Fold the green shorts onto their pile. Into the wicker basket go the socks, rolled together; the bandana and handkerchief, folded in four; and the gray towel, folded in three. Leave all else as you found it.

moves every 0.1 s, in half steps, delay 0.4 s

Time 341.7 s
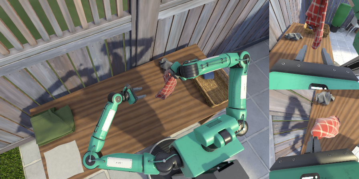C564 R555749401475584548572549451002e653728409 L515786382581542541545500411049e443786274

R504498496500520500500e492466471
R504498497500516500500e493474479
R504498500500512500500e496480482 L504498500
R505498498500508500500e498484486
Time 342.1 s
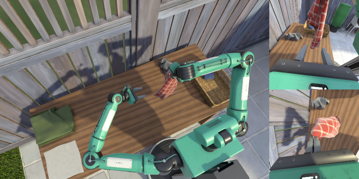C564 R556749401486584553560549437002e651717401 L515786382581542541545500411049e443786274

Re497492492
R504498497
R503500499
hold
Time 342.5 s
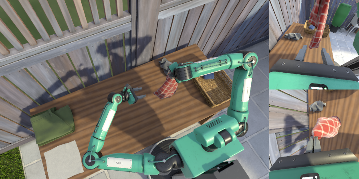C564 R556749401492584554553550431002e650712397 L515786382581542541545500411049e443786274

hold
hold
hold
hold
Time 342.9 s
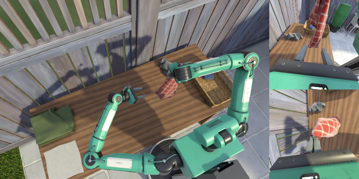C564 R556749401492584554553550431002e650711396 L515786382581542541545500411049e443786274

hold
hold
L508496502501498498500
L515494505
